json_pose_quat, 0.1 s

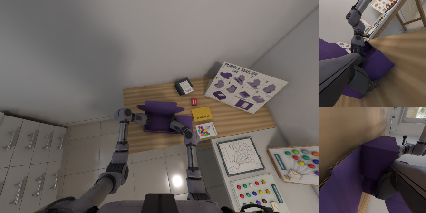R 437 -110 31, 85 0 -52, -1 100 -3, 0, tips 7 40 123, 21 53 126, 5 52 125, -11 50 122, -28 47 109. L 406 116 21, 12 -18 -98, 16 97 -16, 15, tips 15 -40 122, 23 -71 125, 5 -70 124, -13 -71 121, -33 -71 109. Base. Head 0 69. Camera 217 0 856, 36 0 -93, 0 -100 0
{"right": {"position": [0.437, -0.110, 0.031], "rotation": [0.490, -0.014, 0.871, -0.009], "gripper": 0.000, "thumb": [0.007, 0.040, 0.123], "index": [0.021, 0.053, 0.126], "middle": [0.005, 0.052, 0.125], "ring": [-0.011, 0.050, 0.122], "little": [-0.028, 0.047, 0.109]}, "left": {"position": [0.406, 0.116, 0.021], "rotation": [0.067, 0.077, 0.991, -0.084], "gripper": 0.015, "thumb": [0.015, -0.040, 0.122], "index": [0.023, -0.071, 0.125], "middle": [0.005, -0.070, 0.124], "ring": [-0.013, -0.071, 0.121], "little": [-0.033, -0.071, 0.109]}, "base": [0.000, 0.000, 0.000], "head": [0.001, 1.200]}

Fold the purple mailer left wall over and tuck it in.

{"right": {"position": [0.432, -0.109, 0.019], "rotation": [0.512, -0.025, 0.858, -0.006], "thumb": [0.020, 0.080, 0.100], "index": [0.019, 0.029, 0.113], "middle": [0.005, 0.043, 0.119], "ring": [-0.010, 0.044, 0.119], "little": [-0.029, 0.047, 0.109]}, "left": {"position": [0.404, 0.115, 0.022], "rotation": [0.084, 0.078, 0.988, -0.101], "gripper": 0.000, "thumb": [0.020, -0.071, 0.103], "index": [0.022, -0.055, 0.120], "middle": [0.005, -0.063, 0.121], "ring": [-0.013, -0.066, 0.120], "little": [-0.033, -0.070, 0.109]}, "head": [-0.001, 1.200]}
